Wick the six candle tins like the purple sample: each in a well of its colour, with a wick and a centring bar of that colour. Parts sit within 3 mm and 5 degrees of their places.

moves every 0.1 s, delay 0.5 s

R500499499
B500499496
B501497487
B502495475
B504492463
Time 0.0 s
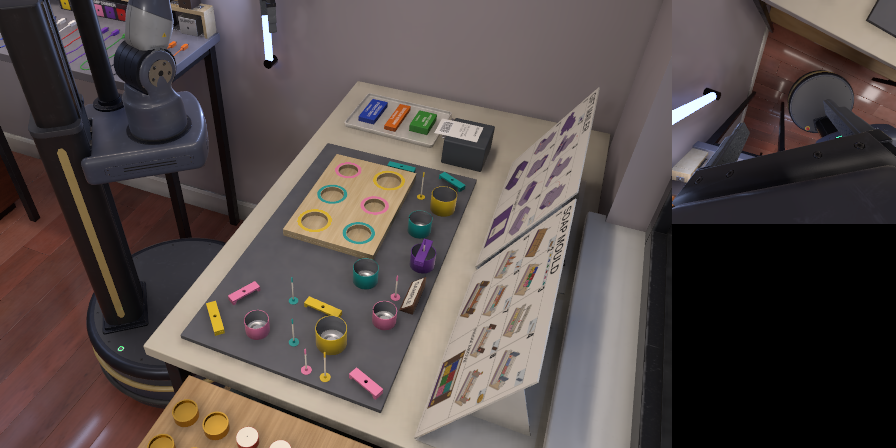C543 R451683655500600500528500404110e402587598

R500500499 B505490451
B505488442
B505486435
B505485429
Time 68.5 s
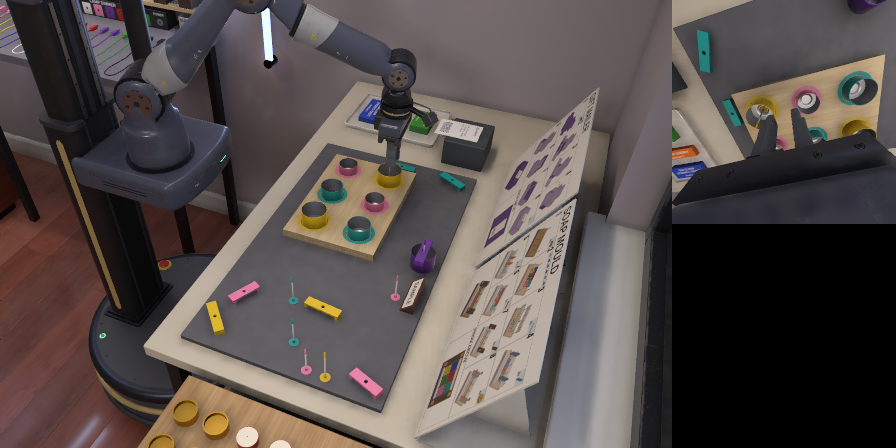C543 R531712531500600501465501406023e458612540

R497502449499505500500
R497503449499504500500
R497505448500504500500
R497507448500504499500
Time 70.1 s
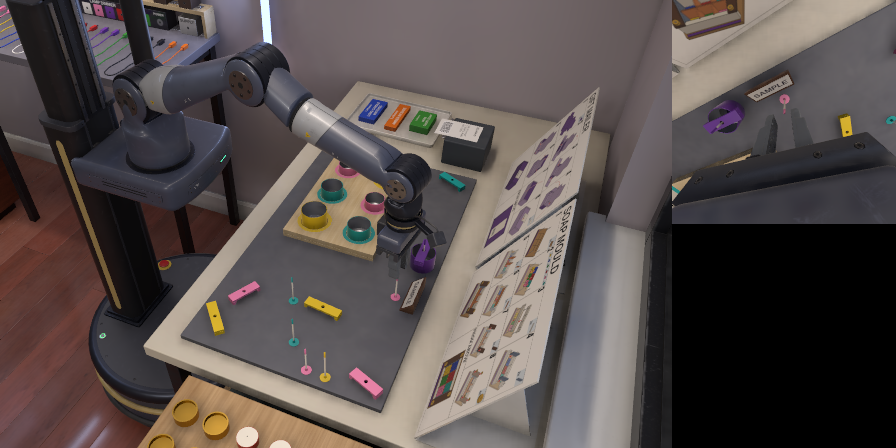C543 R529724457500600500447500415023e463639503

R500513498
R499513499
R499510500
R499507500
R499504500
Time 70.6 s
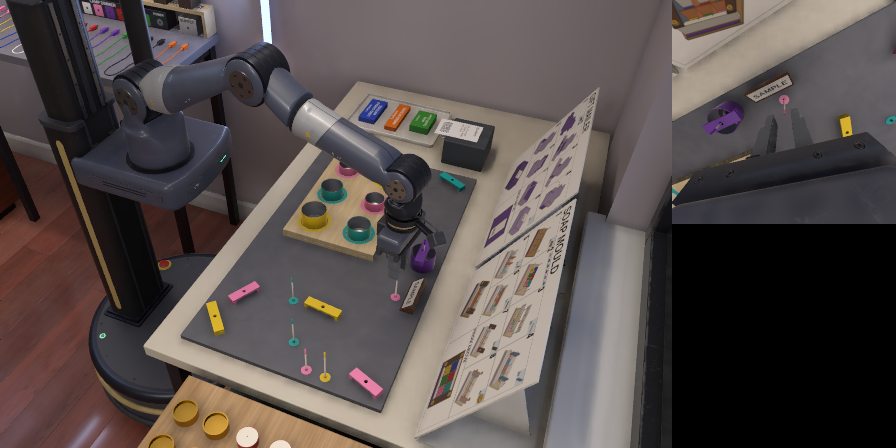C543 R529725457500600500447500415023e463641502

hold
hold
R499499501500500500477
hold
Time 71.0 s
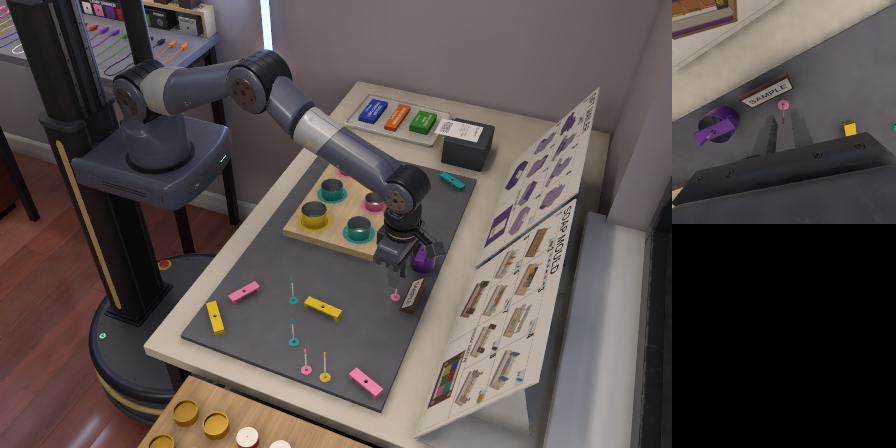C543 R529730457500600500447500415023e463643502

hold
hold
hold
hold
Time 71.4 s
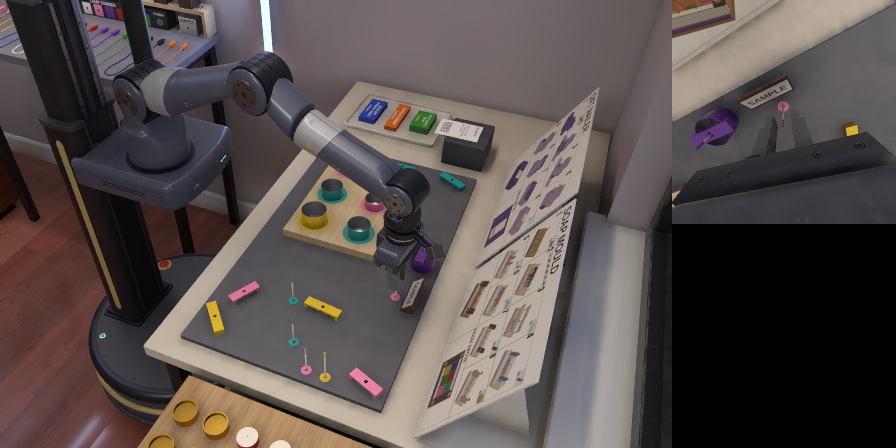C543 R529731456500600500447500415023e464643501

hold
hold
hold
hold
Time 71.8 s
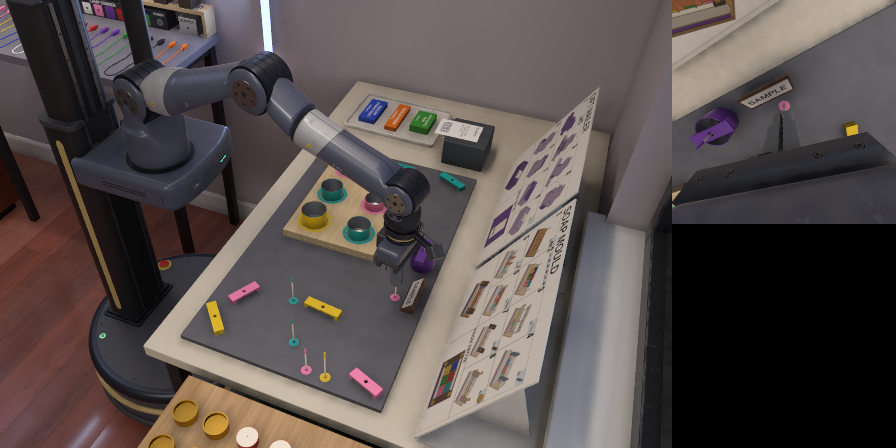C543 R529731457500600500447500415002e464643502

R499500501
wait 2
R499485501
R499470501
R499456500
R499453501
R499457505
R498468511
R496480525
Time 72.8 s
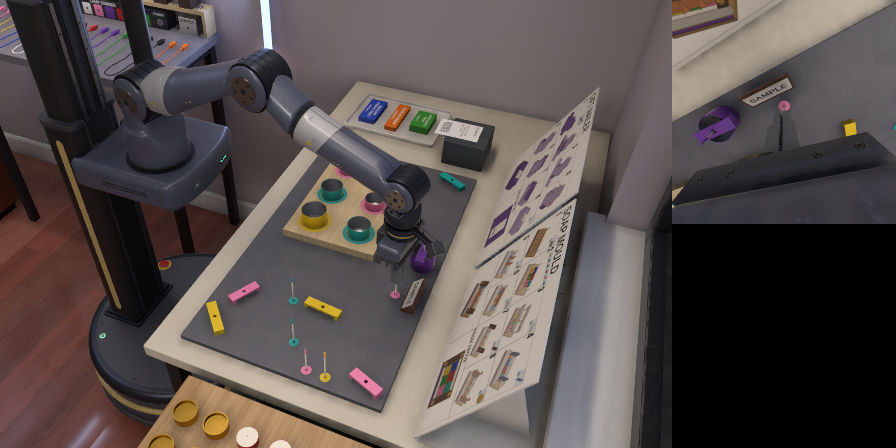C543 R529727457500600500447500415001e463642502

R495487540
R494494549
R494499552
R493502554
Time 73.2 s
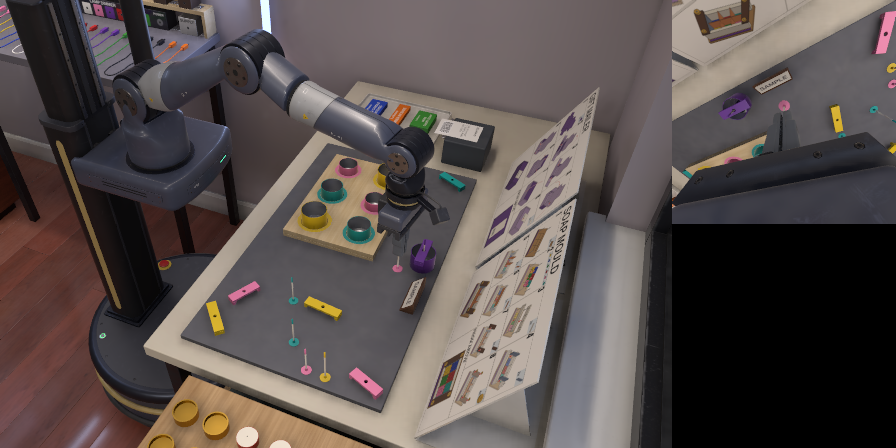C543 R529709458500600500447500415001e461634504

R493504554
R493506553
R494508552
R494510552
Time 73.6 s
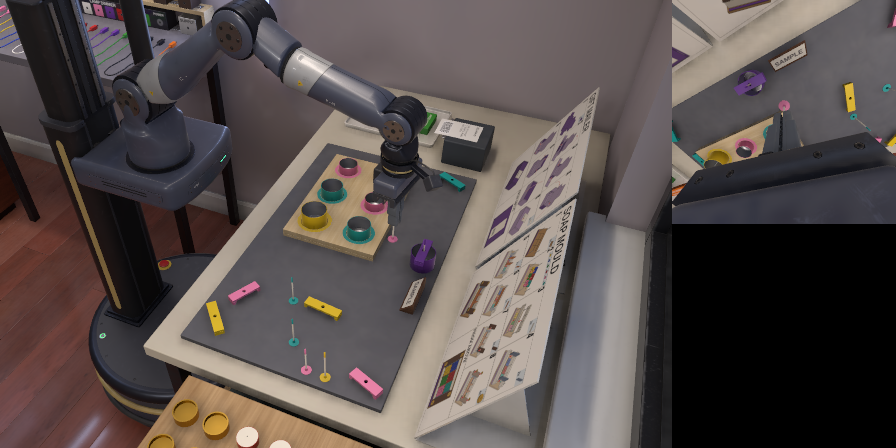C543 R527705476500600500447500415001e457621513

R494512551
R494516546
R494520540
R496521525
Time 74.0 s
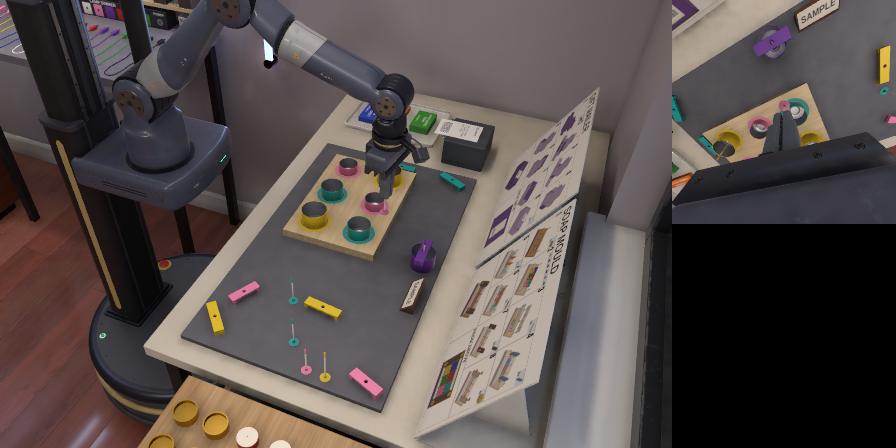C543 R524708502500600500447500415001e453610528

R498518511
R498510503
R499502501
hold
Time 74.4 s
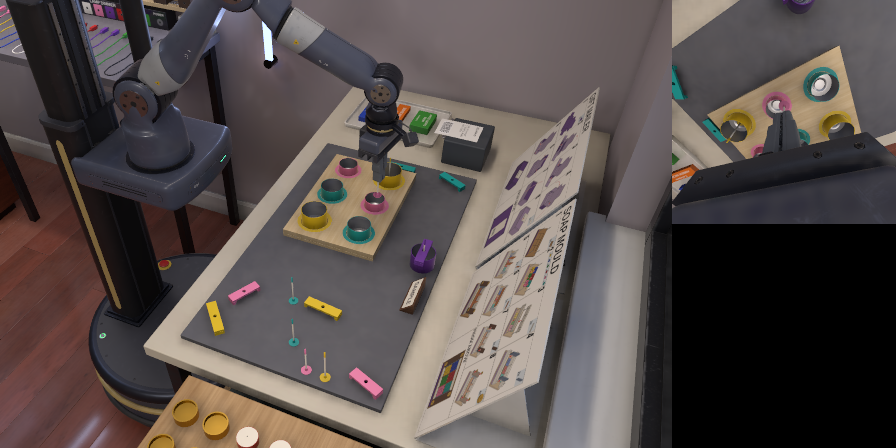C543 R522714520500600499447500415001e453608535

hold
R499505499
R499511499
R500514499
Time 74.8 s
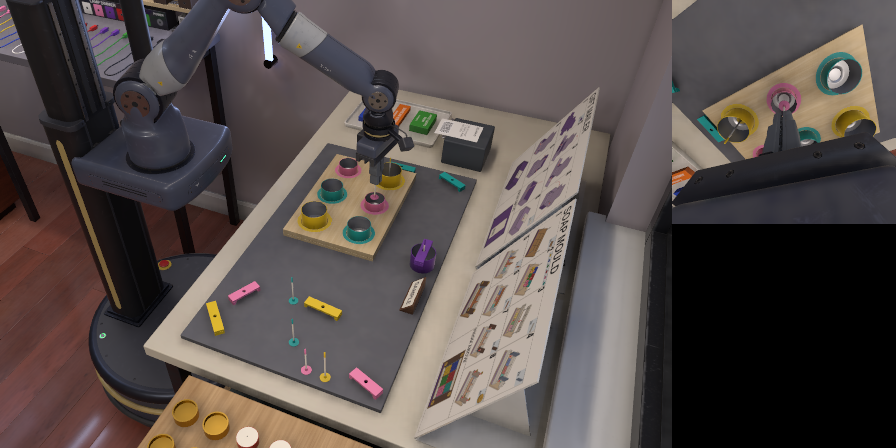C543 R521720525500600500447500415001e455610538

R500513500
R499510500
R499507500
R499504500
hold
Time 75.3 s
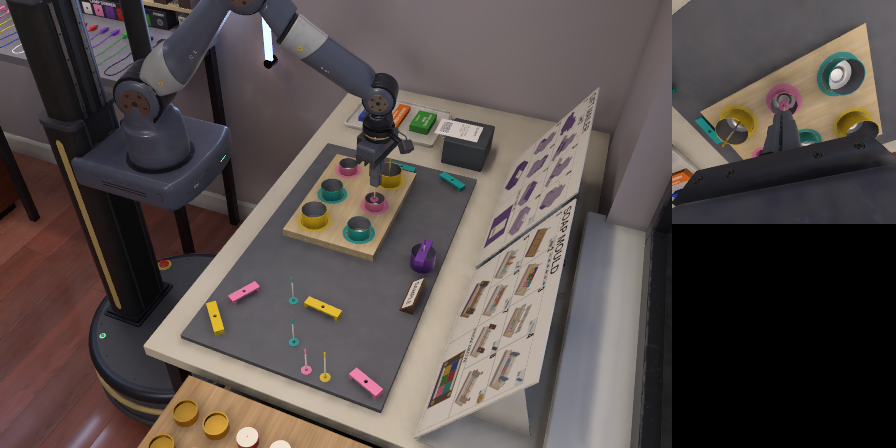C543 R521723525500600500447500415001e457611538

R499500500
R499500499500500500517
hold
hold
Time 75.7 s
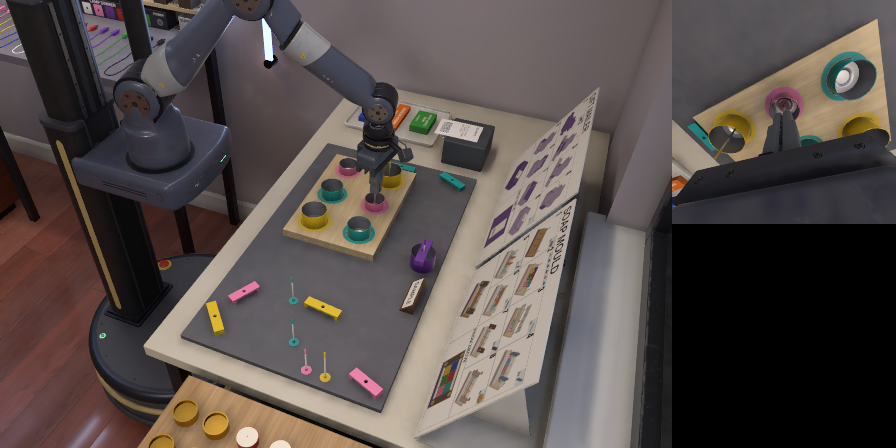C543 R522728525500600500447500415001e459614537

R499499500
hold
hold
R499487500
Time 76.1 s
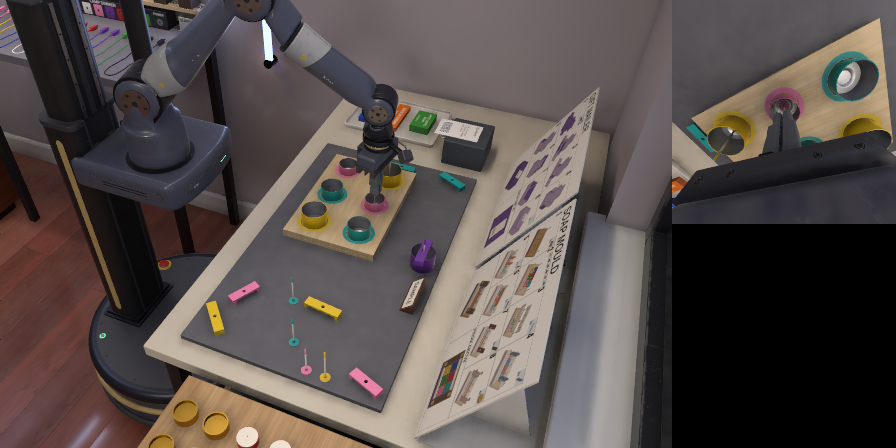C543 R522728525500600500447500415009e459614537

R498475499500500500504
R494473492
R488477483
R481481472
R475486464
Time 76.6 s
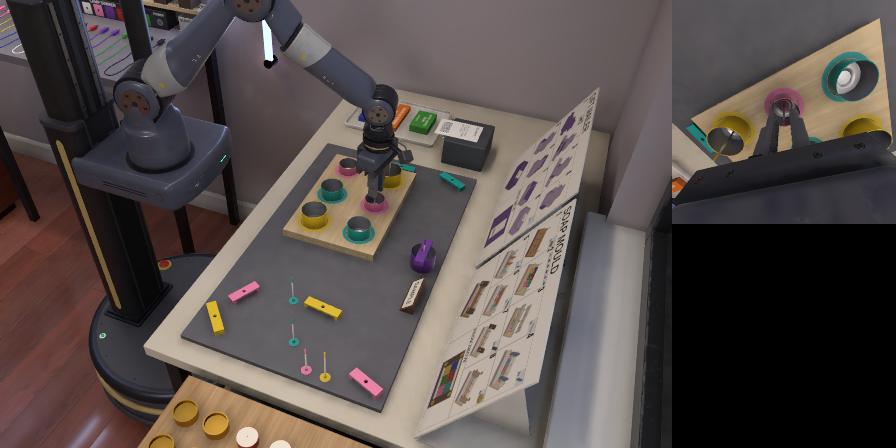C543 R522729525500600500447500415018e459614537

R471491458
R471495457
R471496456
R470498456
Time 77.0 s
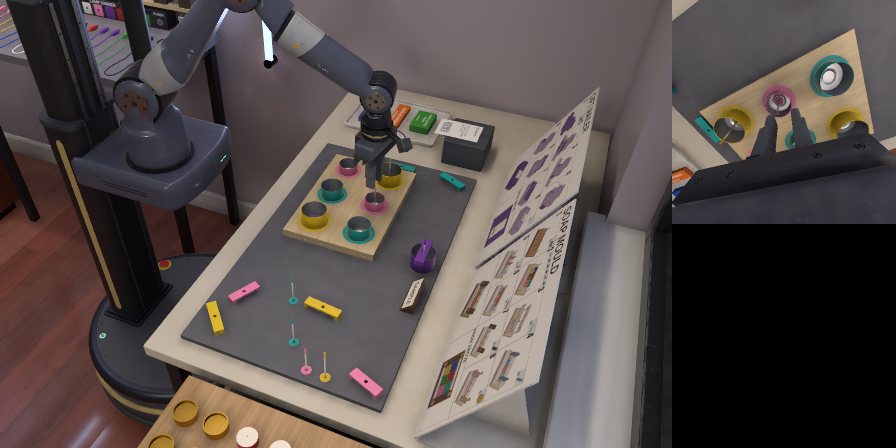C543 R518717520500600500447500415022e452607535

R470499457
R471500457
R471501456
R471502457
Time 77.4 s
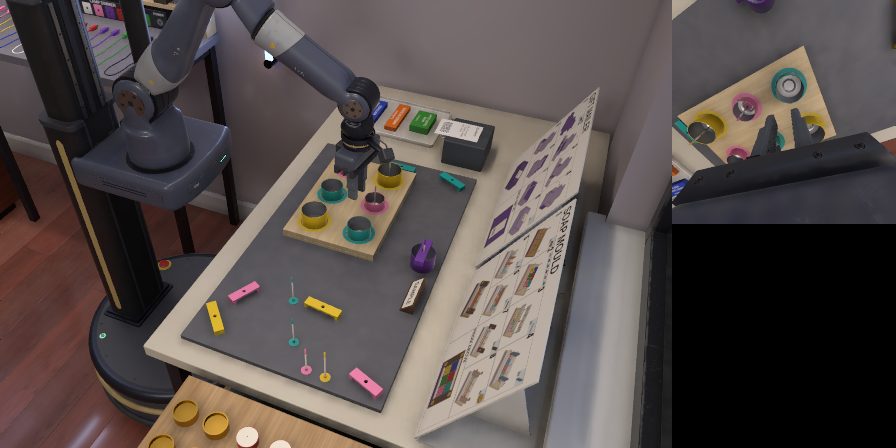C543 R507714502500600500447500415022e444603527

R471504457
R471506458
R474509460
R477512466
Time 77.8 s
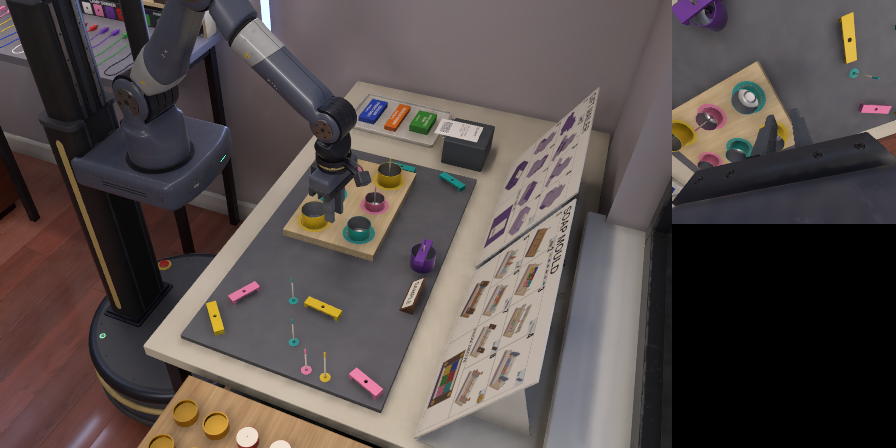C543 R494714483500600500447500415022e438602518

R483515476
R491515487
R496509495
hold
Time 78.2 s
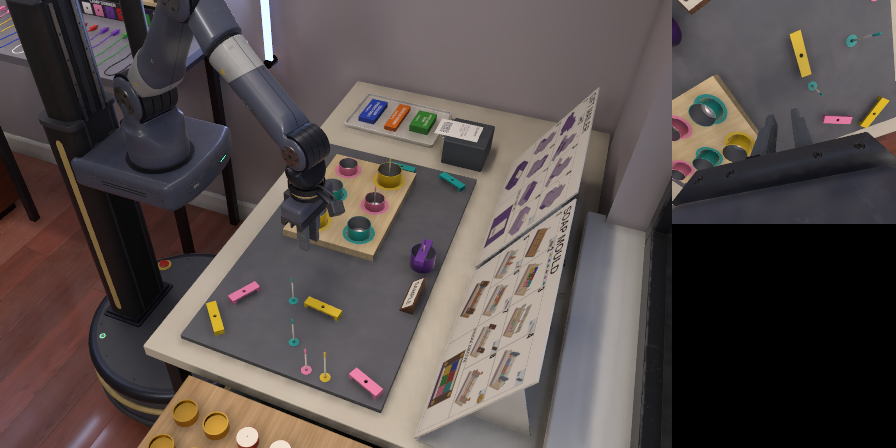C543 R482716464500600500447500415022e434605508

hold
hold
R501506500
R501512500
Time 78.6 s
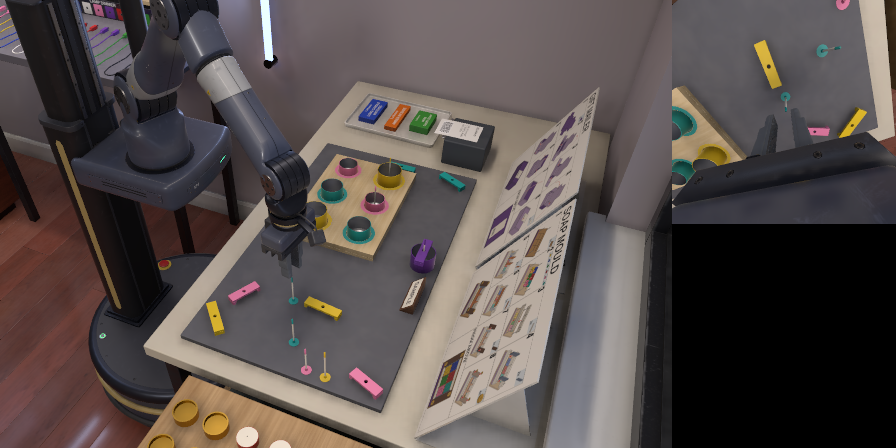C543 R476722455500600500447500415022e434608503

R500514500
R500513500
R499509500
R499505500
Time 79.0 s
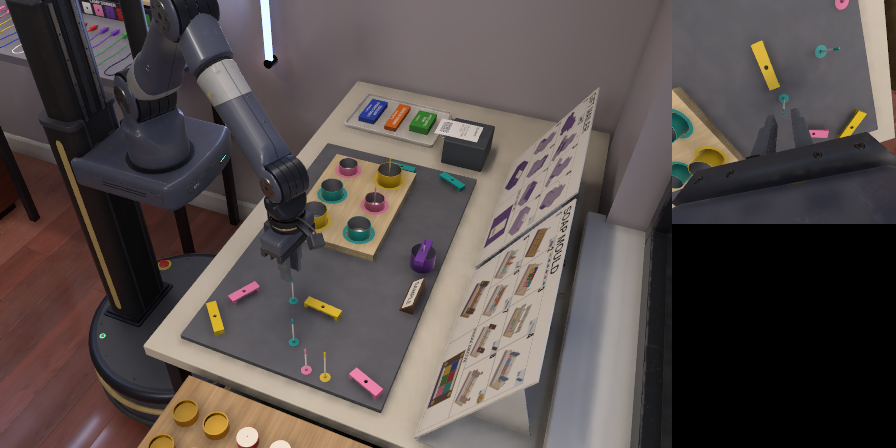C543 R476723455500600500447500415022e434608502

hold
hold
R500499501500500499477
hold
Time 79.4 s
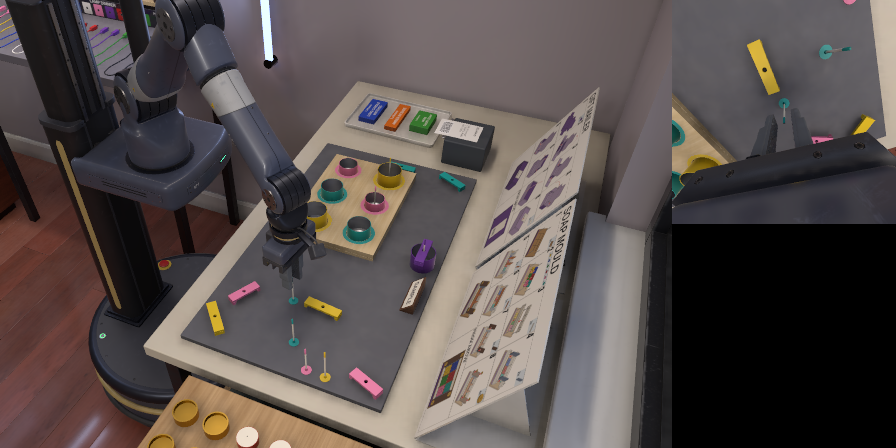C543 R477729454500600500447500415022e437612500

hold
R499500500
hold
hold
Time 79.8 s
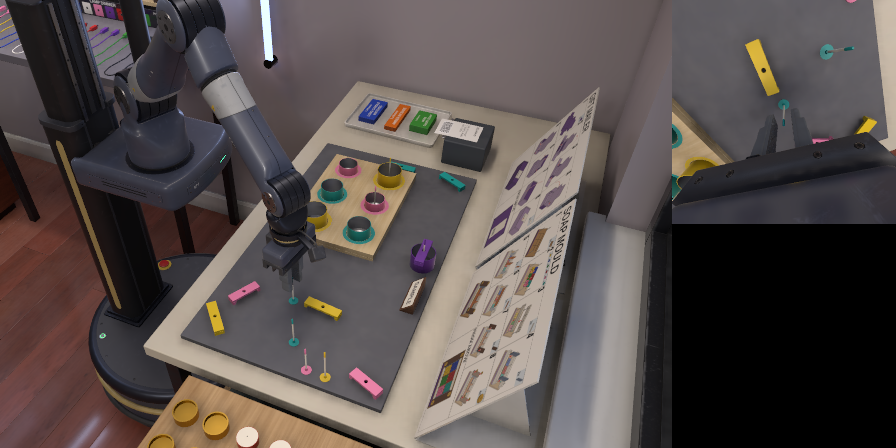C543 R477730454500600500447500415022e437612500

hold
hold
R500490502
R500480505
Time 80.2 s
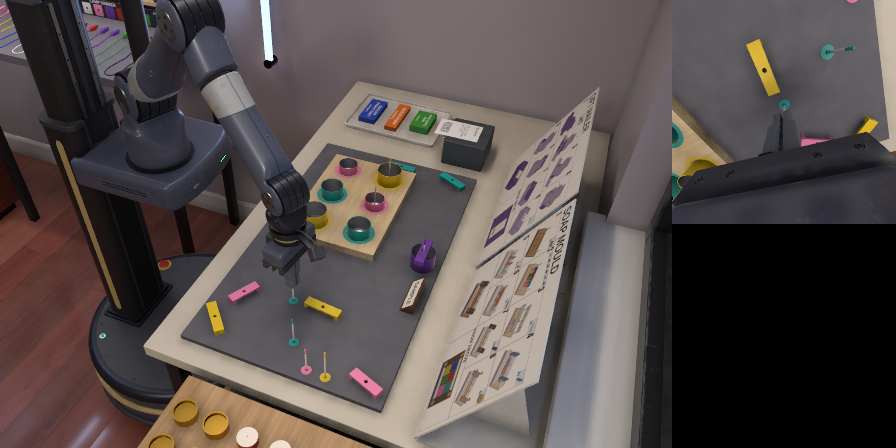C543 R477730454501600500447500415002e437612500

R503475516
R506477528
R509480539
R511484545
R512487549
R512489549
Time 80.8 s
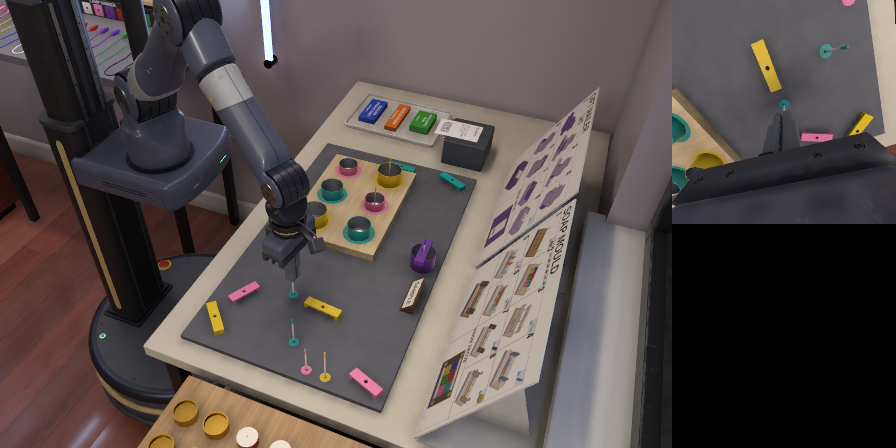C543 R477723457501600500447500415002e435608504

R511490549
R511492549
R512493549
R512494549
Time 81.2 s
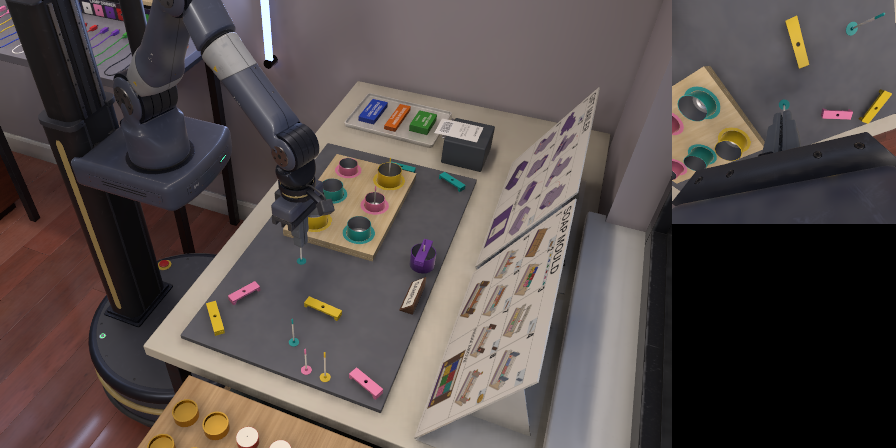C543 R482716476500600500447500415002e433600516

R512495549
R512496550
R512498549
R511501548
